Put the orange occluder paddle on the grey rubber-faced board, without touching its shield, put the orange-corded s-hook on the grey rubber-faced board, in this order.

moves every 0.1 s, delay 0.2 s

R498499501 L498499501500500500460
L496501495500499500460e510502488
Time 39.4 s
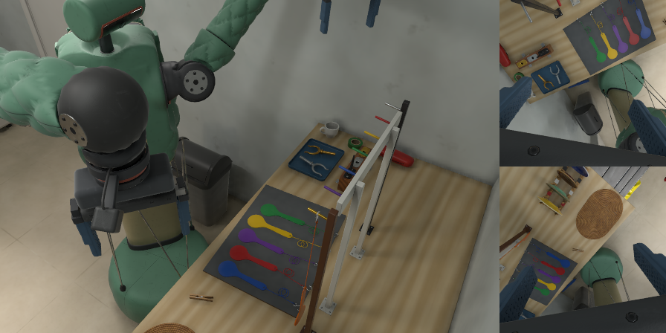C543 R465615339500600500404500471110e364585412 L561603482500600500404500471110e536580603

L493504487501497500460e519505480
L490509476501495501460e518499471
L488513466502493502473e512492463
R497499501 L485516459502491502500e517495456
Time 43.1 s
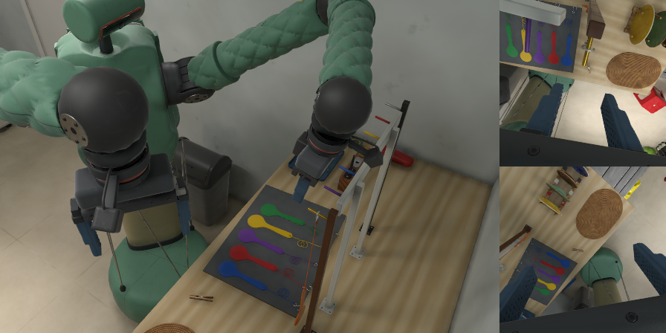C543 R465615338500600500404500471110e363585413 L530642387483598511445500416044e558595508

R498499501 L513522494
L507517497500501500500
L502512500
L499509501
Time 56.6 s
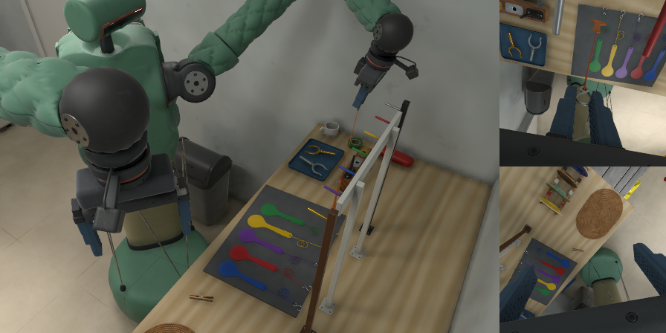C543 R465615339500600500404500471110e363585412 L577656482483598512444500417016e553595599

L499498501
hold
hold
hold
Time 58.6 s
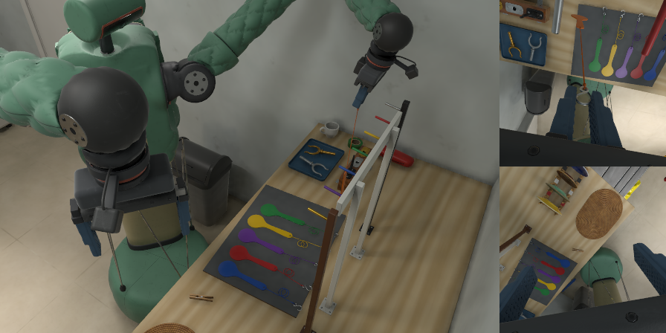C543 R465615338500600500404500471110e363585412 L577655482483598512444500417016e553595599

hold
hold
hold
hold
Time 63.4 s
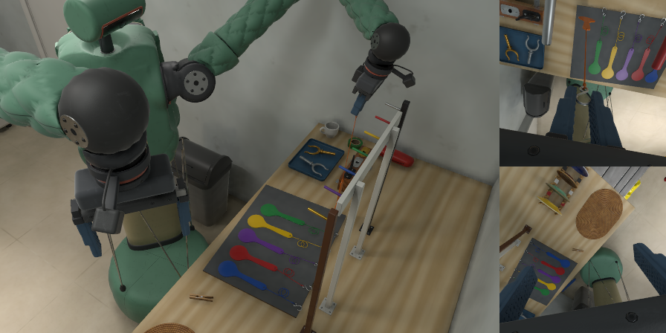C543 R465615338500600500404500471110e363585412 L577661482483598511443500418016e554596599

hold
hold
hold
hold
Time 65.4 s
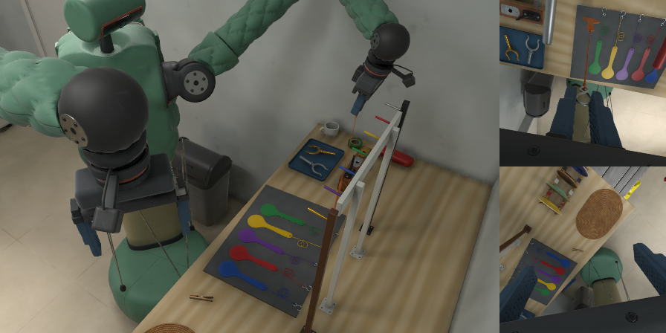C543 R465615338500600500404500471110e363585412 L577661482483598511443500418016e554596599

hold
hold
hold
hold
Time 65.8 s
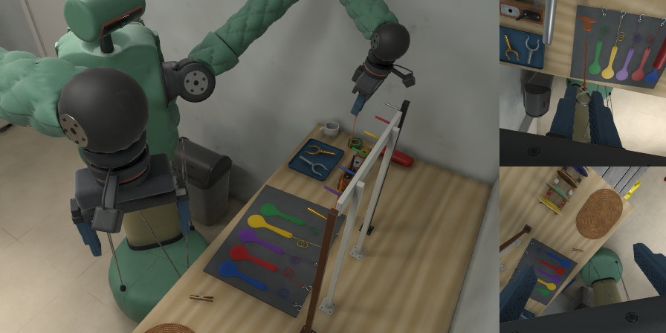C543 R465615338500600500404500471110e363585412 L577661482483598511443500418016e554596599

hold
hold
hold
hold
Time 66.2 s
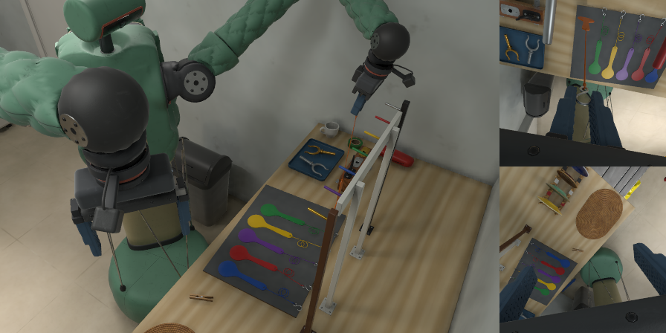C543 R465615338500600500404500471110e363585412 L577661482483598511443500418016e554596599

hold
hold
hold
hold
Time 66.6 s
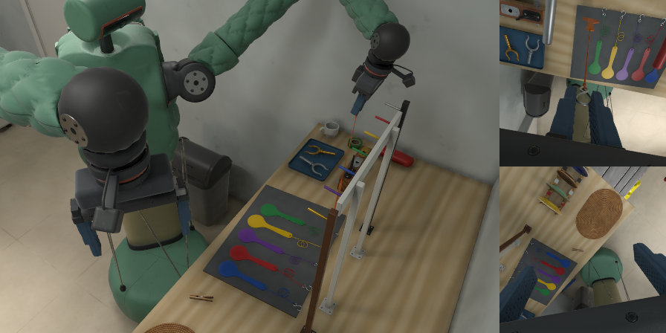C543 R465615338500600500404500471110e363585412 L577661482483598511443500418016e554596599

hold
hold
hold
hold
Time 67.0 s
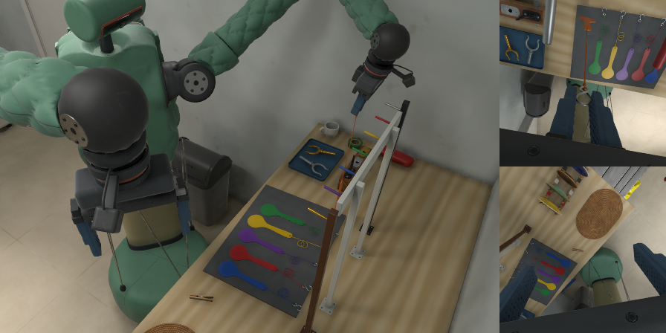C543 R465615338500600500404500471110e363585412 L577661482483598511443500418016e554596599

hold
hold
hold
hold
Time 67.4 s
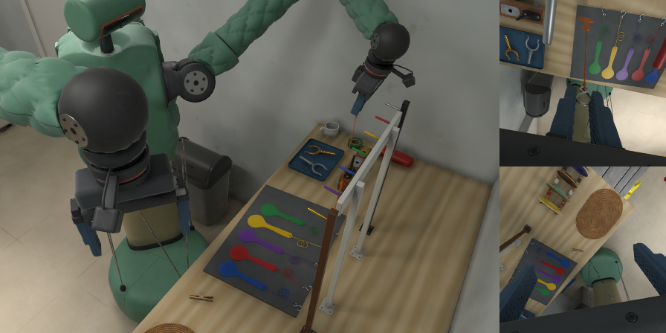C543 R465615338500600500404500471110e363585412 L577661482483598511443500418016e554596599

hold
hold
L497499498
L496500497501499500500
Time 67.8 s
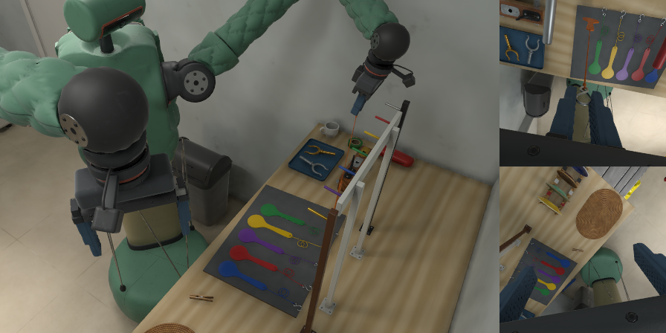C543 R465615338500600500404500471110e363585412 L577661482483598511443500418016e554596599

L498500500
L500501504
L501501507
L501501506
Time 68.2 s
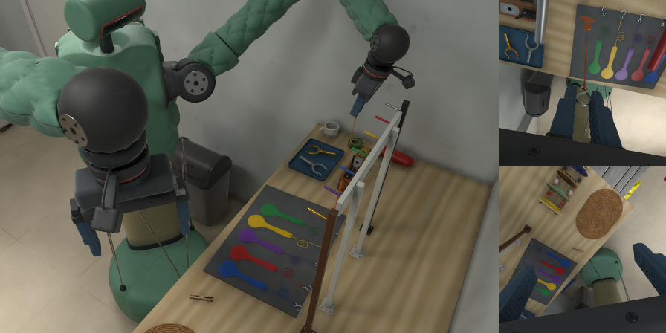C543 R465615338500600500404500471110e363585412 L577662481483598512444500417016e555596598

L499500502
L497500498
hold
hold
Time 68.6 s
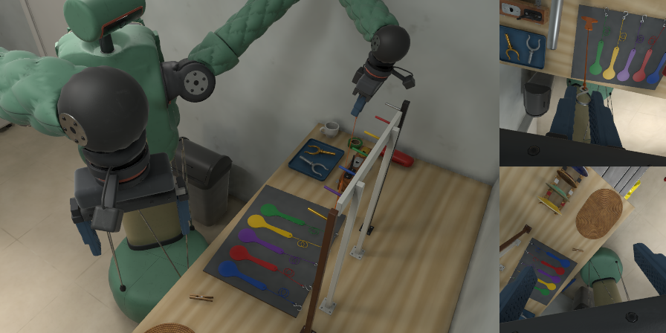C543 R465615339500600500404500471110e363585412 L578663483483598512444500417016e555597599

L498498501
hold
hold
hold
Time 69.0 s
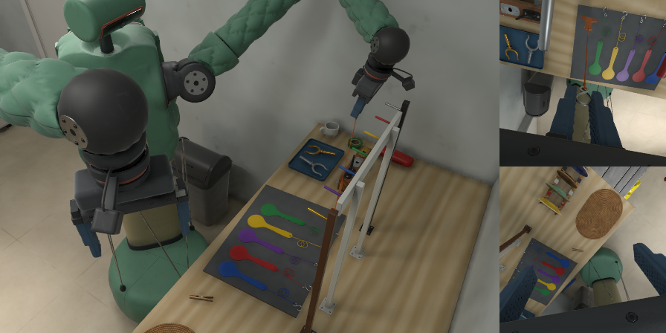C543 R465615338500600500404500471110e363585412 L577663482483598512444500417016e555597599

hold
L498498500
hold
hold
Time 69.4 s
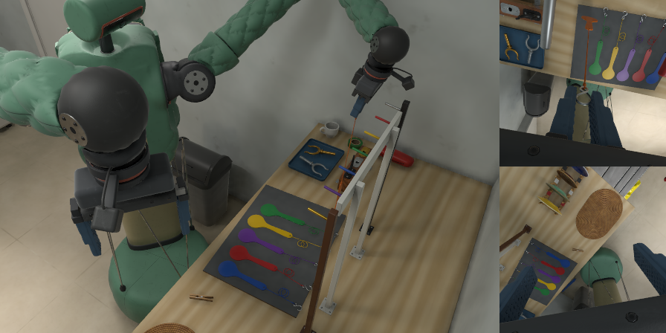C543 R465615339500600500404500471110e363585412 L577663482483598512444500417016e555597599

L499502501498500498500
L499506501496501496500
L498508501497501496500
L497508502499500498500
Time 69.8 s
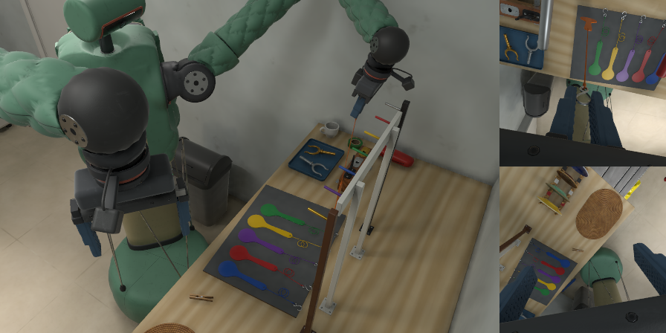C543 R465615338500600500404500471110e363585412 L577664482484598511444500417016e555597599

L494506502
L491503504
L488501507
L485501509
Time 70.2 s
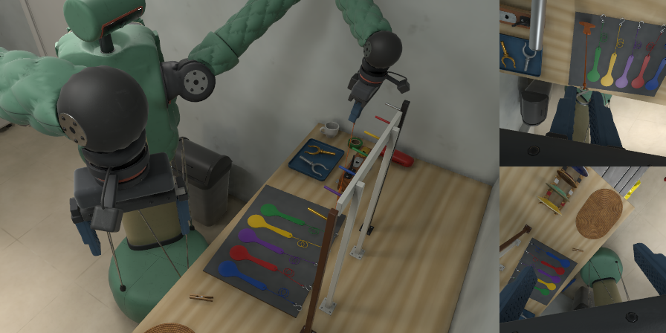C543 R465615339500600500404500471110e363585412 L576668482487599509444500417016e555598601

L482501511501500501500
L480501511502500503500
L479502511502500504500
L478504512502500504500e500499499
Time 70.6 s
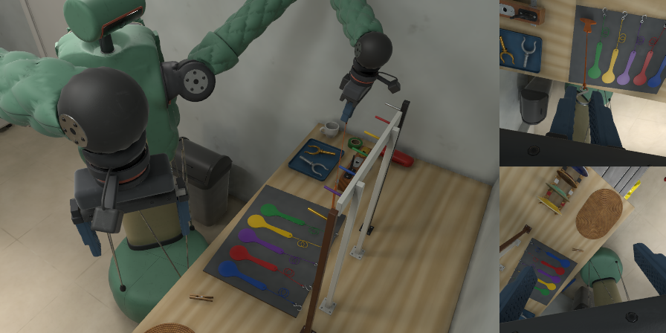C543 R465615339500600500404500471110e363585412 L571669485487599509444500417016e553598604

L478505512502500504500
L477506513502500503500
L478507513503500503500
L479509512503500504500
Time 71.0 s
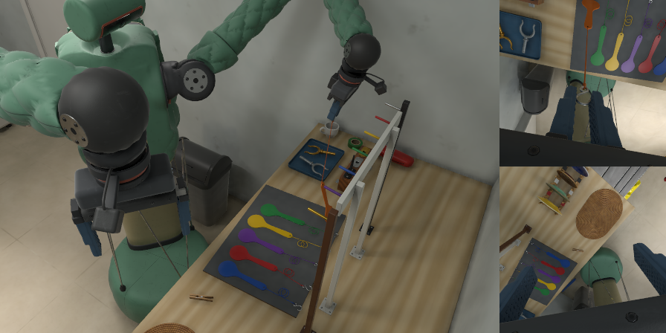C543 R465615338500600500404500471110e363585412 L562672490481597512444499417016e550597607

L479511511502500504500
L480513511502500503500
L481515511502500503500
L482516511502500504500
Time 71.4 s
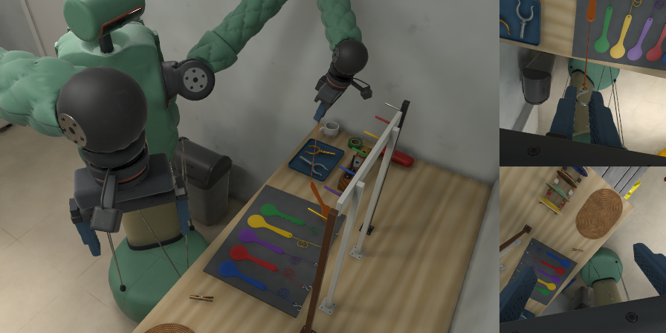C543 R465615338500600500404500471110e363585412 L554676495476596516444500417016e549597610

L482518510502500504500
L484519509502500503500
L486521508503500503500
L487522507503500503500
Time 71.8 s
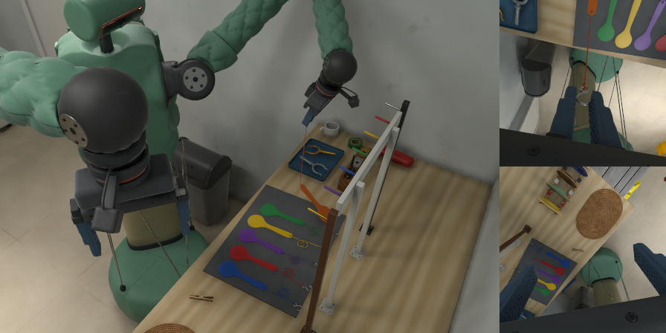C543 R465615338500600500404500471110e363585412 L546684499471594519444499417016e549599611

L489523506502500503500
L490523505502500503500
L491524505502500504500
L492524505502500503500e515510485
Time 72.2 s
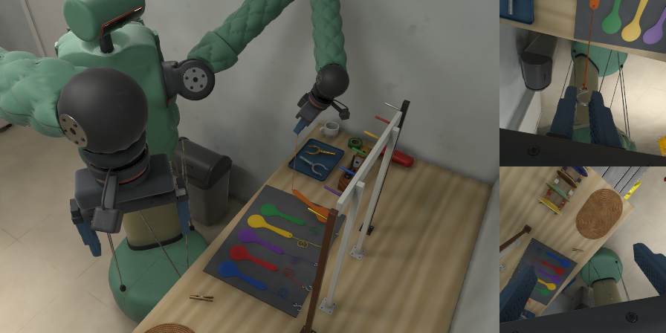C543 R465615338500600500404500471110e364585412 L541694502467592522444500417016e552601610

L494523504502500503500e515510485
L495522503502500503500
L496520502502500503500
L497518502502500503500
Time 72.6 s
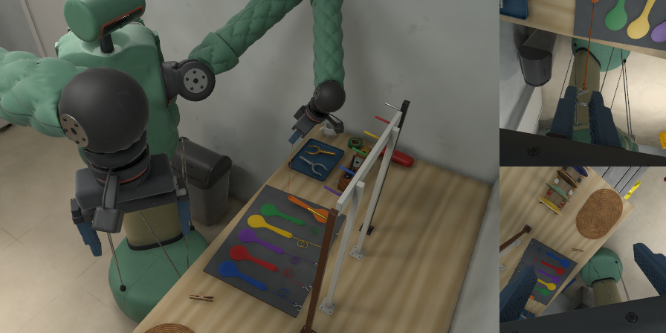C543 R465615339500600500404500471110e364586412 L539705504462589525444500417016e556604606

L498513501
L498508501
L497503502
hold
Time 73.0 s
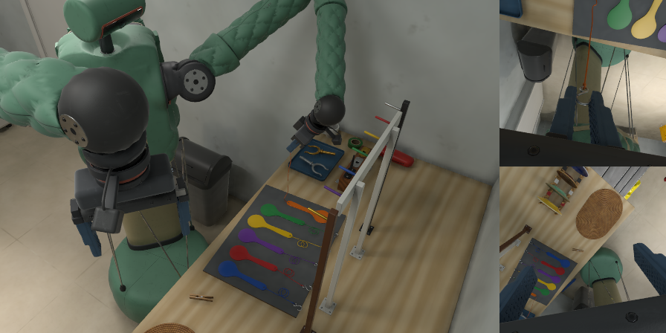C543 R465615338500600500404500471110e363586412 L538713504458587528444500417016e561608602

hold
hold
hold
hold
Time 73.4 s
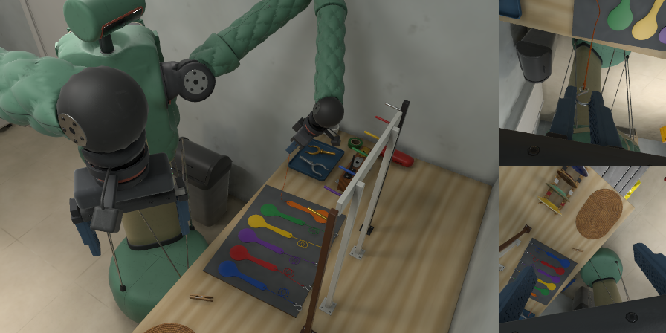C543 R465615339500600500404500471110e363585412 L537715504459587528444500417016e561608602

L500499500
hold
hold
L499499501
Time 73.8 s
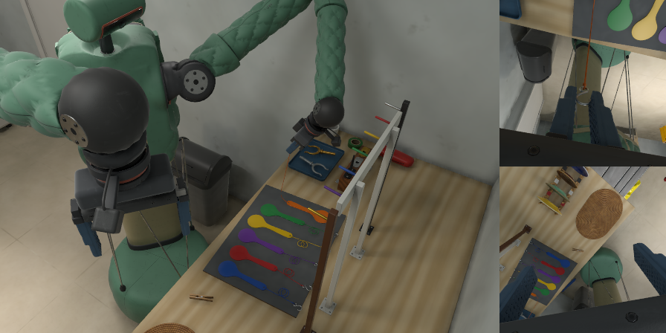C543 R465615338500600500404500471110e363586412 L538715504459587528444500417016e561608602

hold
hold
hold
hold
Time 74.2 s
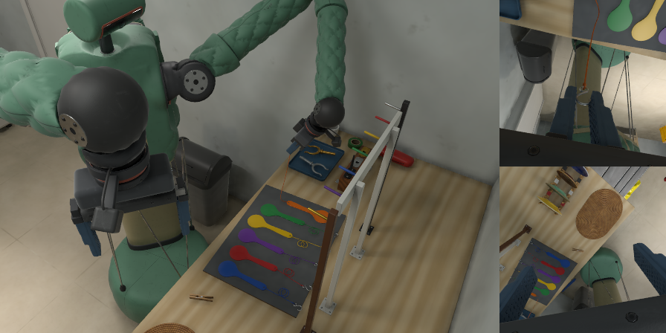C543 R465615338500600500404500471110e363586412 L538715504459587528444500417016e561609602

hold
hold
hold
hold
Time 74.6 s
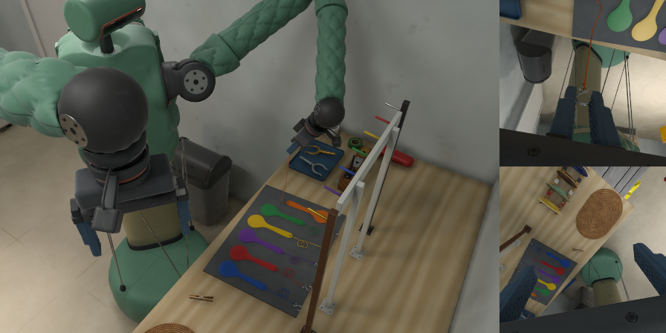C543 R465615338500600500404500471110e363586412 L538715504459587528444500417016e561609602

hold
hold
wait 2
L496508502501500501500
L494519503501500502500
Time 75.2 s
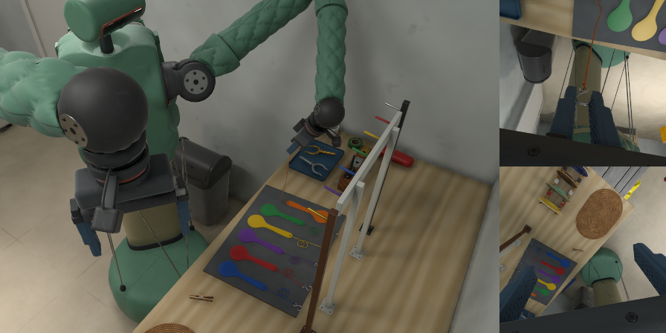C543 R465615338500600500404500471110e363586412 L538715504459587528444500417016e561609602

L493530504502500503500
L493537504502500503500
L490545505502500503500
L489546506502500503500
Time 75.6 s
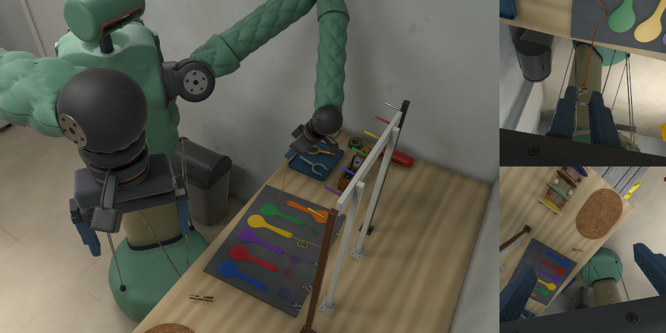C543 R465615338500600500404500471110e364586412 L536723505456585529444500417016e565612599

L489549507503500504500
L489549507503500504500
L489548506502500503500
L489547506502501503500
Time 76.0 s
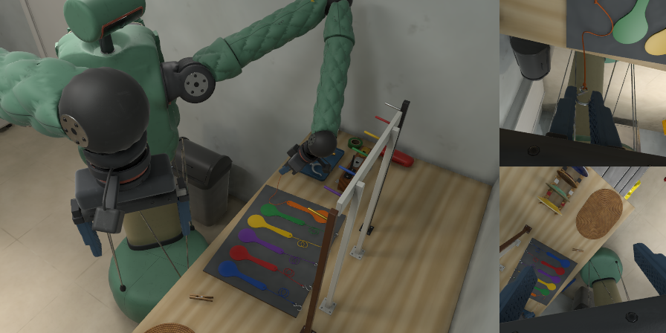C543 R465615338500600500404500471110e363585412 L532743507451581533444500417016e574625592

L490542505502500502500
L491535505501500501500
L492527505
L494520503
